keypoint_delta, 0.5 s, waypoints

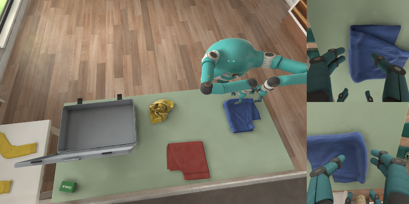R 679 1146 555, 1 100 0, -8 0 100, 62, tips 0 -40 146, 12 39 147, -12 39 147. L 838 1146 571, 1 100 0, 8 0 -100, 62, tips 0 40 146, 12 -39 147, -12 -39 147. Base. Camera 1269, 0 91 42, 100 0 0

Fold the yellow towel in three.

R476416440480500495515500503t500500500i500500500m500500500 L538416431483502496519500504t500500500i500500500m500500500 B500500500
